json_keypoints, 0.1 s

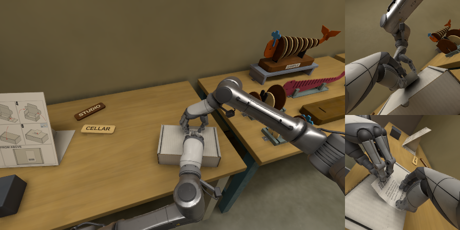R 613 -70 93, -3 0 -100, 2 100 0, 34, tips 15 26 134, 25 76 135, 7 76 135, -11 77 131. L 533 -66 115, 77 -1 -64, -64 11 -76, 0, tips 18 -46 133, 26 -59 135, 7 -57 135, -11 -47 60. Base. Head 2 44. Camera 134 2 642, 72 3 -69, 4 -100 0
{"right": {"points": [615.9, -70.6, 212.7, 612.0, -97.1, 92.7, 613.0, -43.2, 92.8], "thumb": [14.5, 25.9, 133.8], "index": [24.6, 75.9, 135.3], "middle": [6.5, 76.3, 134.5], "ring": [-11.5, 76.7, 131.5]}, "left": {"points": [440.8, -64.3, 191.7, 526.4, -64.6, 107.0, 539.2, -66.7, 122.3], "thumb": [17.8, -45.7, 133.0], "index": [25.8, -58.5, 134.7], "middle": [6.5, -57.1, 134.6], "ring": [-10.7, -46.9, 60.4]}, "base": [0.0, 0.0, 0.000], "head": [0.036, 0.767]}

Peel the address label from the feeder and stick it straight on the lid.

{"right": {"points": [616.7, -72.5, 203.0, 611.7, -99.4, 83.1, 613.0, -45.1, 83.1], "thumb": [14.2, 25.3, 134.2], "middle": [5.9, 76.6, 135.7], "ring": [-11.5, 76.9, 131.5]}, "left": {"points": [441.5, -64.5, 191.8, 525.5, -64.4, 105.2, 541.3, -67.1, 124.0], "thumb": [16.3, -38.2, 134.0], "index": [24.8, -62.5, 134.7], "middle": [6.5, -61.1, 134.6], "ring": [-10.7, -47.0, 60.4]}, "base": [-0.1, -0.1, 0.000]}
